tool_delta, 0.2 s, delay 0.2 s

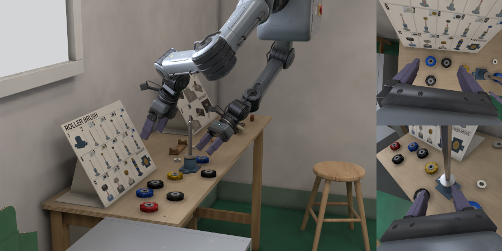R 65 626 2054, -65 64 -41, -53 0 85, 59. L -120 488 1803, -40 90 18, 42 0 91, 94. Base. Camera 709, 0 25 97, 100 0 0

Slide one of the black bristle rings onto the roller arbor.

R508437526513500489513 L501498500500500500500 B500500500
